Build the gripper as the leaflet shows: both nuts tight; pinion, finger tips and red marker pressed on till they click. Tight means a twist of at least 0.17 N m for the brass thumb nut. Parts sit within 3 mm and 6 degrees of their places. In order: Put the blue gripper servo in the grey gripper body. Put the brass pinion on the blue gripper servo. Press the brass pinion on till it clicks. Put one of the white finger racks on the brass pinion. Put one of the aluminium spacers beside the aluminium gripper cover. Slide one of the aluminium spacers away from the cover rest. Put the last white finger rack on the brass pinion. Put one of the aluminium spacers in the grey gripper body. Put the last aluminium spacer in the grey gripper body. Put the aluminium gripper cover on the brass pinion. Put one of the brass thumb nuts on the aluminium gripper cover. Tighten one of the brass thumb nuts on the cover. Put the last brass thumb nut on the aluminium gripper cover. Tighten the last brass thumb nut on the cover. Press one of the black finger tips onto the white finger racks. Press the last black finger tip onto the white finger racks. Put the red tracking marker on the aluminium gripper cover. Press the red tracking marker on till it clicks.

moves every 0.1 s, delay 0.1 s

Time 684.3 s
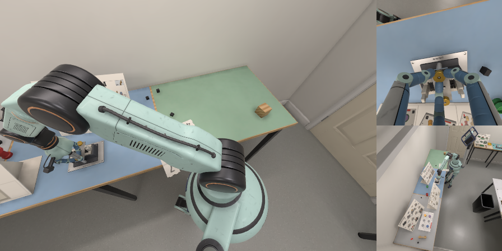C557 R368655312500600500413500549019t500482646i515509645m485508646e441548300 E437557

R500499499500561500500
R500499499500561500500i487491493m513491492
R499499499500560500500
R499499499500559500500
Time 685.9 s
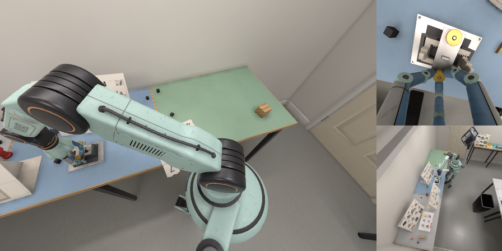C557 R368655312500600499599500512020t500482646i515510646m485508646e442548300 E437557

R499495500500458501500t500498500i502501500m498501500
R500495500500448501500
R501496500500443500500
R500498500500440500500m499501500
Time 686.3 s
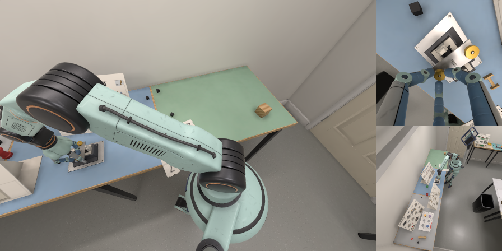C557 R368654312500600500572500569024t500480646i517511646m483509646e442547300 E437557

R500499500500440500500t500499500i501500500
R500500501500440500500t500498500i502500500m498502500
R500500501500440500500i502500501
R500500500499441500500t500499501
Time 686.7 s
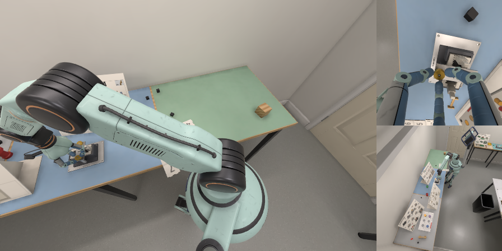C557 R368653312500600500490500600027t500478646i519511646m481511646e442547300 E437557

R500500500499441500500
R500500500500440501500
R500500500500439501500
R500500500500440500500
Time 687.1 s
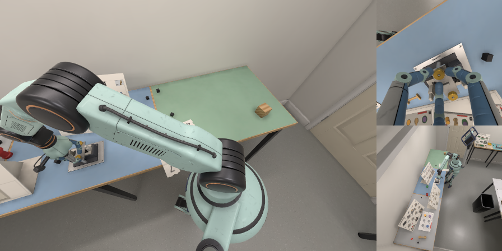C557 R368653312499600500417500555029t500478647i520511647m481511646e442547300 E437557

R500500500500440500500
R500500500500440500500
R500500500500440500500
R500500500500441500500
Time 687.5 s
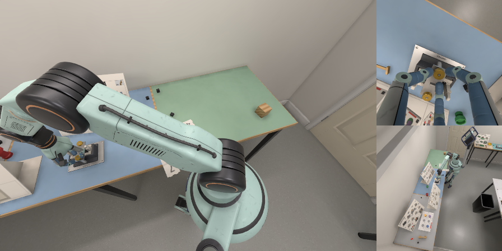C557 R368653312500600500405500469029t500478647i520511647m481511646e442547300 E437557

R500500500500440500500
R500500500500440500500
R500500500500440500500
R500500500500441500500
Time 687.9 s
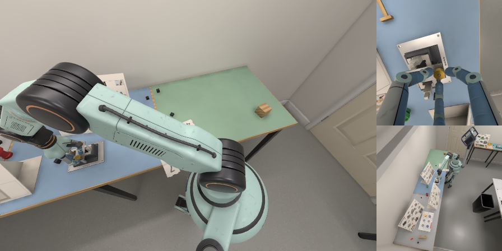C557 R368653312500600500465500406029t500478647i520511647m481511646e442547300 E437557

R500500500499441500500
R500502500499440501500
R500503500500440501500
R500504500500440501500
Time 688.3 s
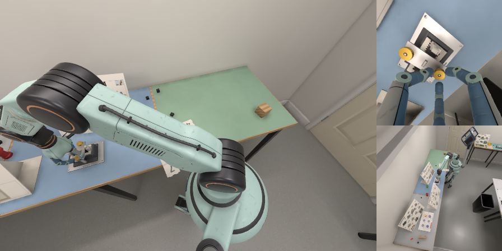C557 R368654312500600499551500414029t500478647i520511647m481511646e442548300 E437557

R500505500500444500500
R500504500500465500500
hold
hold
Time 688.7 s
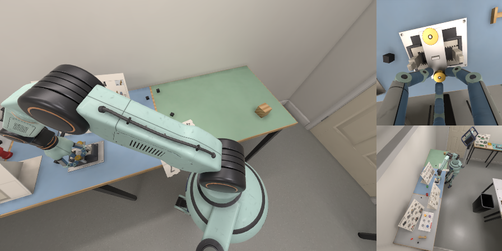C557 R368655312500600500593500463029t500478647i520511647m481511646e442549300 E437557

hold
R500500500500500500500t500505500i495498500m503498501
hold
Ri496498500m504498501
Rt500503498i497498498m503499498
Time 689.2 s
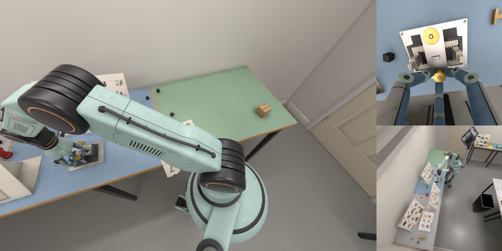C557 R368655312500600500593500463023t500481647i517510647m483510647e441548300 E437557

Rt500506497i492495496m506496496
Ri493496496m505497496
R500499500500513500500t500507497i491495496m507496497
R500499500501537500500t500508497i490494495m508495496
R500499500501554500500t500509497i489494495m509495496
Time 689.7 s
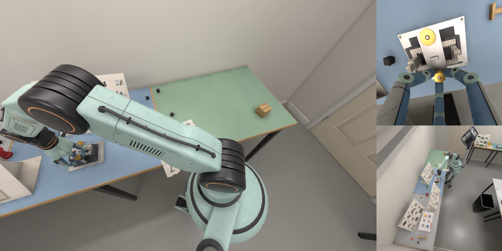C557 R368655312500600500586500449020t500482646i516509647m484509646e442549300 E437557

R501499500500559500500t500509496i488493494m510494495
R501499500500560500500t500510495i487493493
R500499500500561500500i486493493m511493495
R500499499500561500500
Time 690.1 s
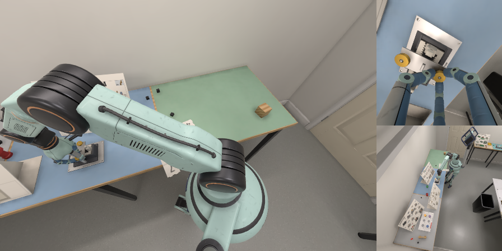C557 R368655312500600500516500401020t500483646i516509646m484509646e442548300 E437557

R500499499500560500500m510493495
R500499500500559500500t500510496m510494495
R500499500500560500500i487494494
R500499500500561500500
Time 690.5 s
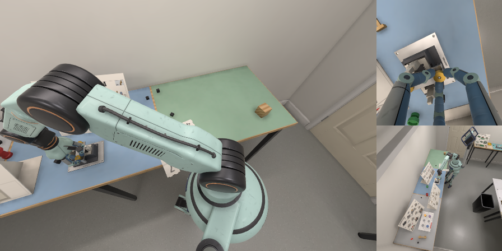C557 R368655312499600500433500426020t500482646i516509646m484509646e442548300 E437557

R500499500500560500500
R500499499499560500500t500509496i488495494m508495496
R500499499499560500500t500508496
R500499500500561500500i490495495m507495496
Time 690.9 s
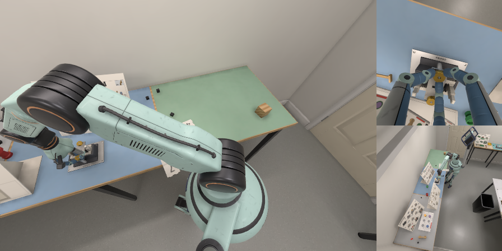C557 R368655312500600500400500506020t500482647i516509646m484509646e442548300 E437557

R500500500500560499500
R500499500500560500500
R500499500500560500500i489494495m509495496
R500499500500560500500t500509496i488494494m510495495
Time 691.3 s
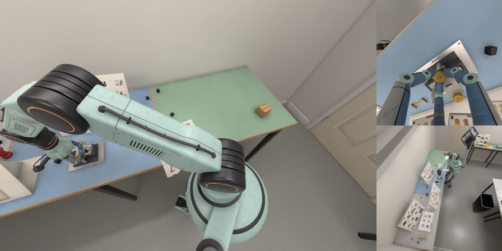C557 R368655312500600500443500582020t500483646i516509646m484509646e442548300 E437557

R500499500500561500500m510494495
R500499500500560500500
R500499500500560500500
R500500500500560500500
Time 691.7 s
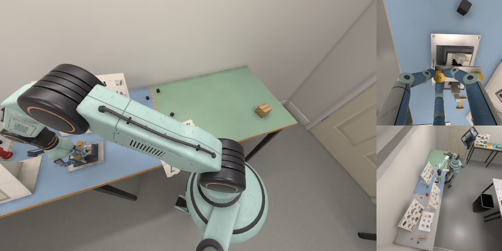C557 R368656312500600500529500596020t500483646i516509647m484509646e442548300 E437557

R500499500500560499500
R500499500500560499500
R500500500501559500500
R500499500501546500500
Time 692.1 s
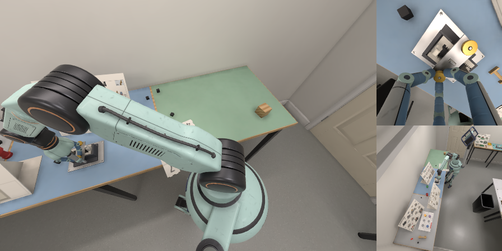C557 R368656312500600500593500537020t500483646i516509647m484509646e442549300 E437557

R500499500500523500500
Rt500508497i489495495m507496497
Rt500506498i491496496m505497498
hold
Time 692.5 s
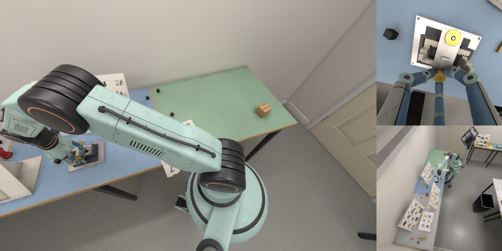C557 R368656312500600500600500507020t500483647i516509647m484509646e442548300 E437557

hold
R501499500500495500500t500505498i494497497m504497498
R501498500500489500500t500502499i498499499m501499499
R500497500500475500500t500499500i501500500m499501500
R500496500500462500500t500497500i503501500m498502500
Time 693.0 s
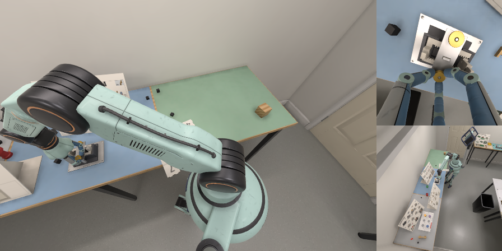C557 R368655312500600500598500520022t500482647i516510647m483509647e442548300 E437557

R500495500500452500500t500497500i503501500m497502500
R500496500500446500500
R500498500500444500500t500498500m499501500
R501499500500444500500
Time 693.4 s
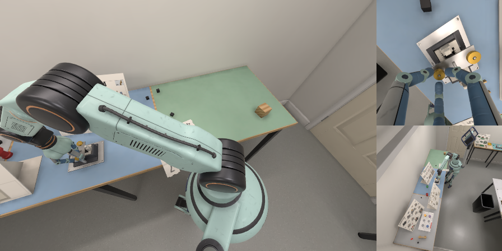C557 R368654312500600500560500580028t500478647i519511647m480511647e442548300 E437557

R500500500499444500500i501500500
R500500500499444500500
R500500500500444500500
R500500500500444500500
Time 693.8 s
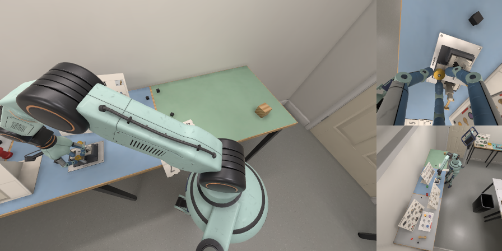C557 R368653312500600500480500598029t500477647i520511647m480511647e442547300 E437557

R500500500500445500500
R500500500500444500500
R500500500500444500500
R500500500499445500500
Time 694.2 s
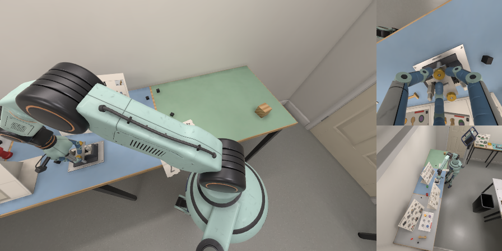C557 R368653312500600500414500551029t500477647i520511647m480511647e442547299 E437557

R500500500499445500500
R500500500500444500500
R500500500500444500500
R500500500500444500500
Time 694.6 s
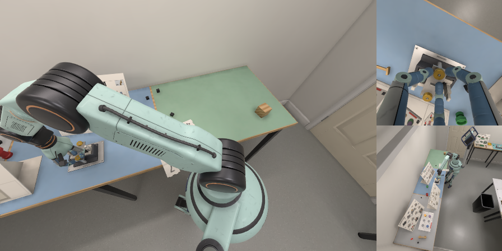C557 R368653312500600500405500470029t500477647i520511647m480511647e442547300 E437557

R500502500500444500500
R500503500500444500500
R500504500500445500500
R500505500500449501500
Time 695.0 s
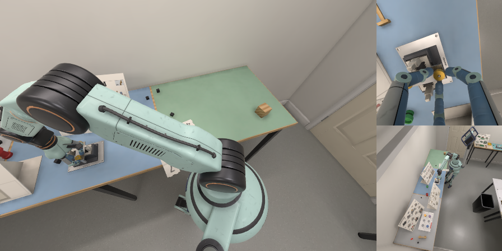C557 R368654312500600500459500409029t500477647i520511647m480511647e442548300 E437557

R500504500500468500500
R500501500500488500500
hold
hold
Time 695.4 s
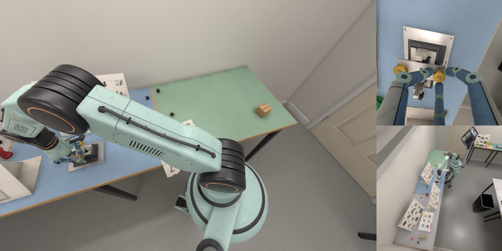C557 R368655312500600500497500400029t500477647i520511647m480511647e442548300 E437557

Rt500506500i495497500m504498500
hold
Rt500506500i495497500m504498500
Rt500501499i499500499m504497500
Rt500507497i493496496m506497497
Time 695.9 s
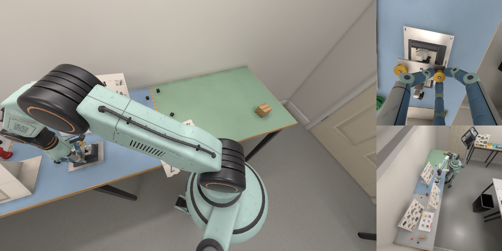C557 R368655312500600500497500400022t500481648i517509648m483510647e442548300 E437557

Rt500515493i482490490m516491491
Rt500517492i481489489m517490489
Rm516491491
R500500500500504500500t500515493i483489490m515491491
R500500500500525500500t500514493
R500500500500547500500
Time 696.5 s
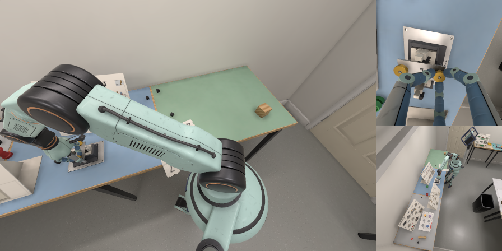C557 R368656312500600500495500400019t500483647i516509646m485509646e442548300 E437557

R500500500500556500500
R500500500500558500500t500517491i479488488m518489489
R500500500500559500500t500519490i477487486m520488487
R500500500500560500500t500520490i476486485m521487486
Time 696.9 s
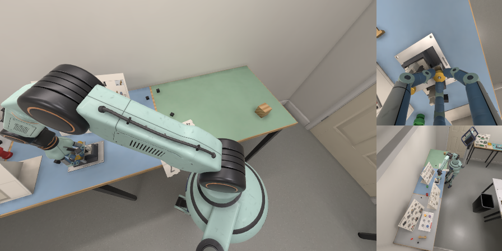C557 R368656312500600500427500432019t500483647i516509646m485509646e442548300 E437557

R500500499500560500500
R500500499500558500500
R500500500500558500500
R500500500500559500500
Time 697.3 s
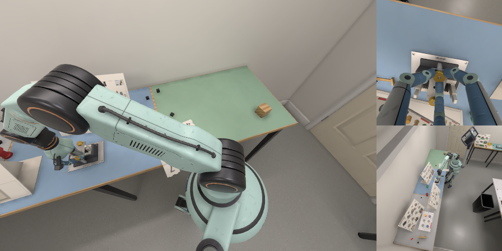C557 R368656312500600500401500513018t500483647i515509646m485509646e442548300 E437557

R500500500500554500500
R500500500500548500500
R500500500500538500500
R500500500500529500500
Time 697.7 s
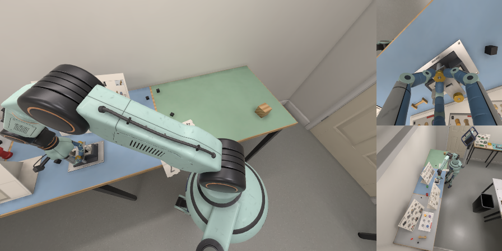C557 R368656312500600500441500581018t500483647i515509646m486509646e441548300 E437557

R499500500500521500500t500514494i483489491m514490492
R499500500500516500500i484489491
R500500500500514500500t500514493i483489491
R500500500500513500500t500516492i481489489m515489490
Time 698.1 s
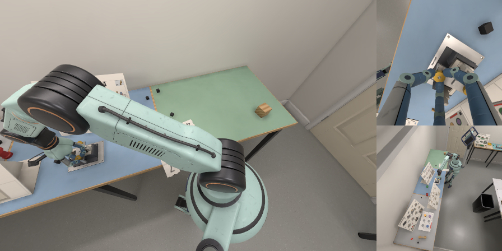C557 R368656312500600500472500596019t500483647i516508647m486510646e441549300 E437557

R499500500500512500500t500518491i479488487m517487489
R499500500500511500500t500519490i477488486m518486488
R500500500500510500500m518485488
R500500500500509500500
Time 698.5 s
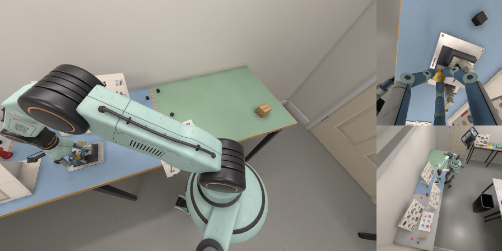C557 R368656312500600500490500600019t500483647i516507646m486510646e441548300 E437557

R500500500500509500500i476490486m517484487
R500500500500509500500m517483487
R500500500500509500500
R500500500500509500500
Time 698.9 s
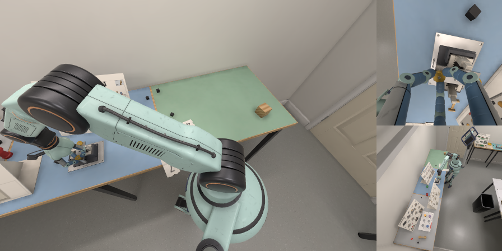C557 R368656312500600500504500600018t500483647i516507646m486511646e442548300 E437557

R500500500500509499500
R500500500501509499500
R500500500501509500500t501519490i475491486m516482487
R500500500500509500500
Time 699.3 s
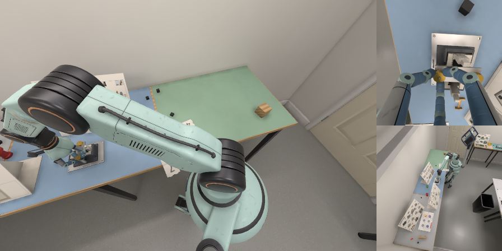C557 R368656312500600500517500599018t500483647i516507646m486511646e441549300 E437557

R500500500500509500500
R500500500500509500500t501519490i475492486m516481487
R500500500500509500500
R500500500500509500500
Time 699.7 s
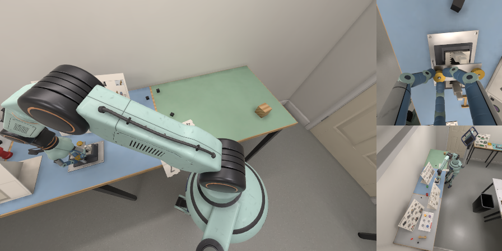C557 R368656312500600500530500595018t500483647i516507646m486511646e441549300 E437557

R500500500500509500500t501519490m516480487
R500500500500509500500
hold
Rt501519490i475493487m516479487
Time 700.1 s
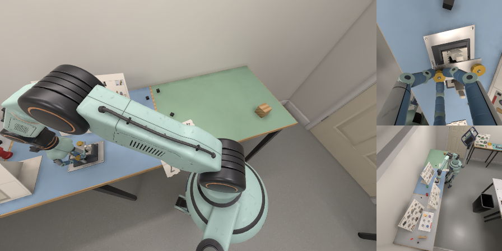C557 R368656312500600500542500591018t500483647i516507646m486510646e441549300 E437557

hold
hold
R500500500500504500500
R500500500500508500500
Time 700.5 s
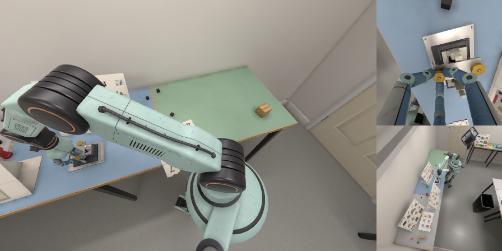C557 R368656312500600500543500590018t500483647i515507646m485510646e441549300 E437557

R500500500500509500500t501518490i476494487m515479486
R501500500500509500500
R501500500500509500500
R500500500500509500500
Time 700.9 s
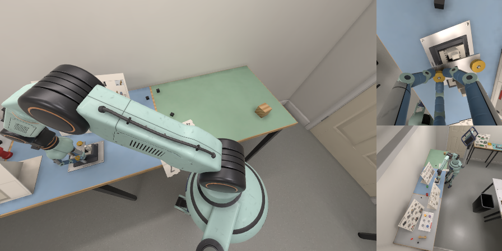C557 R368656312500600500553500585018t500483647i515507646m485510646e442548300 E437557

R500500499500509500500t501520489i474494486m516478485
R500500499500509500500
R500500500500509500500t501521489i473494485m517477484
R500500500500509499500t501521489
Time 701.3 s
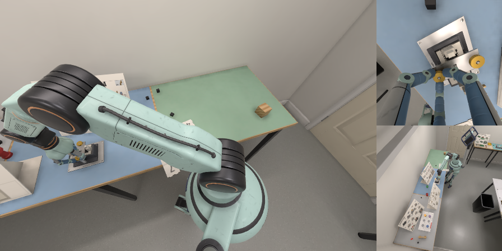C557 R368656312500600500563501578018t500483646i515507646m485510646e441548300 E437557

R501499499500509499500t501521489
R501499499500508500500t501521489m517476484
R500500499500505500500t501520489
R500500500500503500500
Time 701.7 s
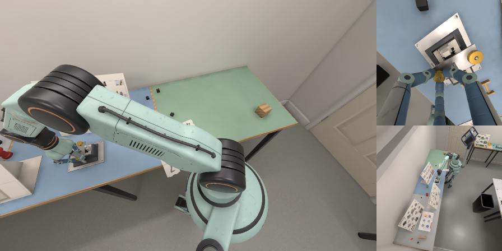C557 R368656312500600500572500570018t500483646i515507646m485510646e442549300 E437557

hold
hold
Rt500511495i487496494m511489493
Rt500501500i499500500m501500500
Rt500498500i502501500m498501500
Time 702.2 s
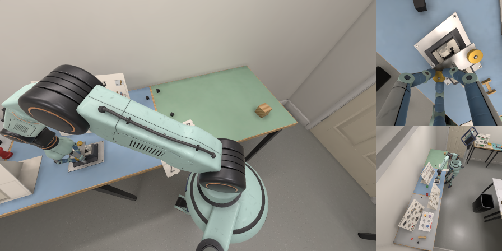C557 R368656312500600500573500568018t500483647i515507646m485510646e441549300 E437557

Rt500496500i503503500m496501500
R500500500
Rm497500500
Rt500498500i501502500
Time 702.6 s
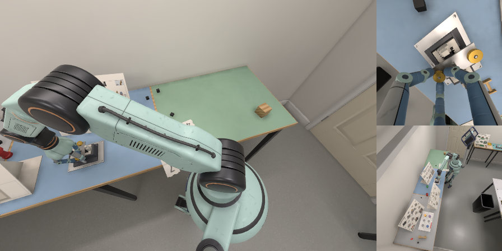C557 R368656312500600500573500568026t500479647i518509647m483512646e441549300 E437557

hold
hold
Ri501501500
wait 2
R502487501500498501500m499500500
R506474503501495503500
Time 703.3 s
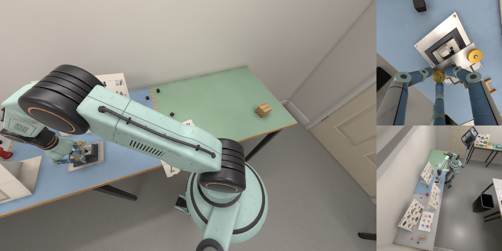C557 R368655312500600500573500568030t500477647i520511647m481512646e441549300 E437557

R517465511503490509500
R527463520505485515500
R534468525508483519500
R536474527512482520500
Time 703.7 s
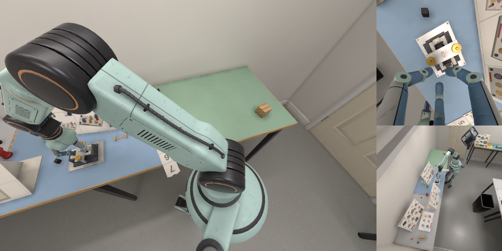C557 R376640318483598504560507580030t500477647i520511647m480512646e454533300 E437557

R538478530515479517500
R540481534518477513500
R542483540519475506500
R541485543520473497500
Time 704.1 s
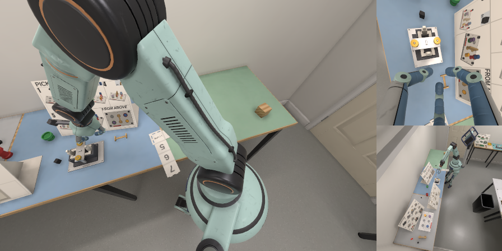C557 R392631332457589516530497595030t500477647i520511647m480512646e475516301 E437557

R540488546521472492500
R539491548521471489500
R538494551521470487500
R535497552521470486500
